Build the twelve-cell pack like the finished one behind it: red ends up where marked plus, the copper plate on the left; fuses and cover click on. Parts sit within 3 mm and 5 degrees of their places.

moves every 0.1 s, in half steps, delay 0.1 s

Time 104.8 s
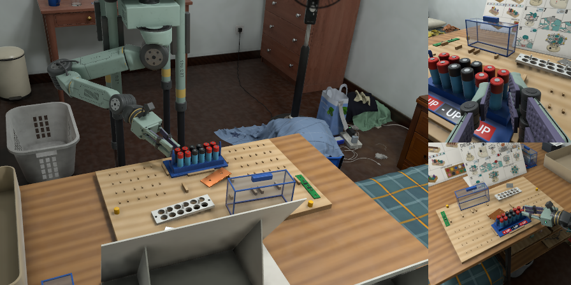C531 R473686543573528438437494423022e360673640

R493494493504486517500e505354465
R494496491503488514500e514368471
R490494486500490514500e512430481
R490494486502490515500
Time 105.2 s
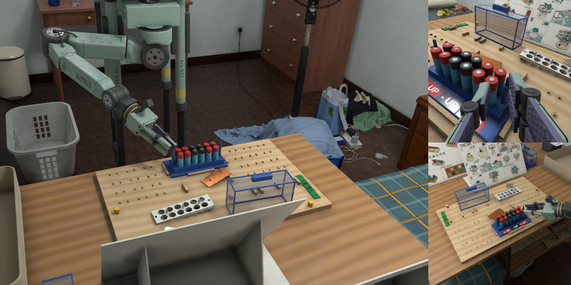C531 R471685541575539446446488417022e360639633

R494494491503488514500
R492494483505484522540
R488494471507474538540
R485494460508464548540
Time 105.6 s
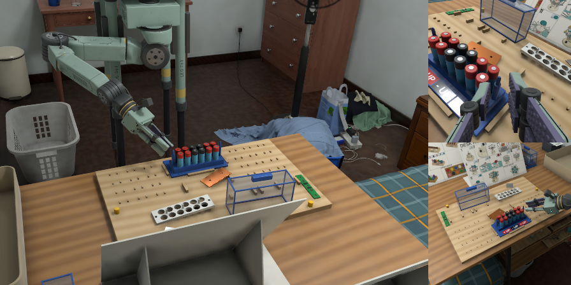C531 R468683537573552456458483411025e360642630

R487494456508462548537
R488496455508462550500
R489500453508464550500
R492504452508464550500
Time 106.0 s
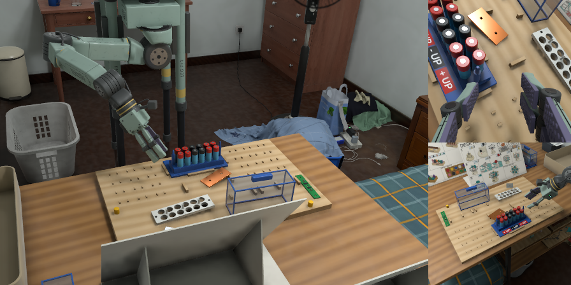C531 R466682528559578479492479402057e369635611

R492508452508464550500
R494512454507464552500
R495518456508464550500
R497526463507468545500
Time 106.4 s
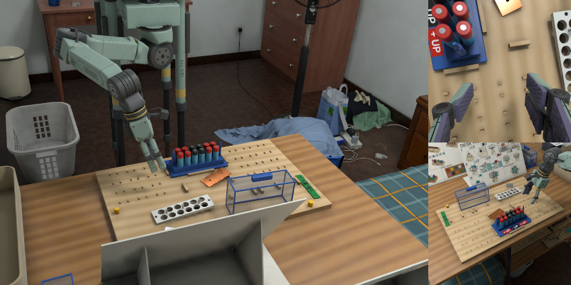C531 R465684518529596497526489404064e387625592

R498536470504476535500
R497532482501484524500
R497516493
hold
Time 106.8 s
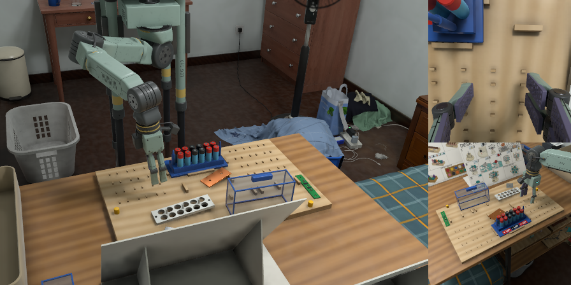C531 R465690512507600504543500410064e403624581

hold
hold
hold
B501500500
B508503500
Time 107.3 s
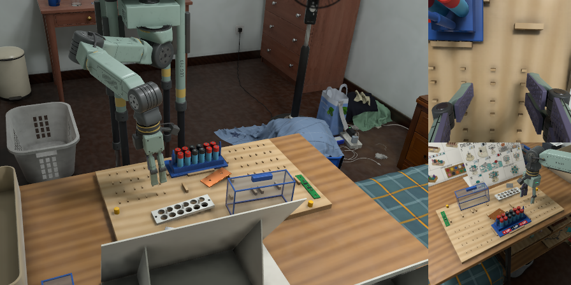C531 R464690512507600503543500410064e403623581

B522508500
B537513500
B547516501
B552518501
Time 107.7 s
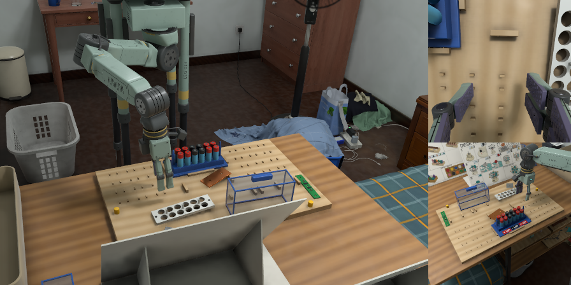C531 R472690503507600503543500410064e409623574

B550517500
B541515500
B528510500
B513504500
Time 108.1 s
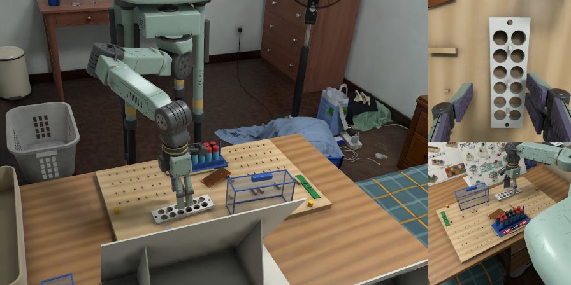C531 R485690488507600503543500410064e424623557

hold
hold
hold
hold
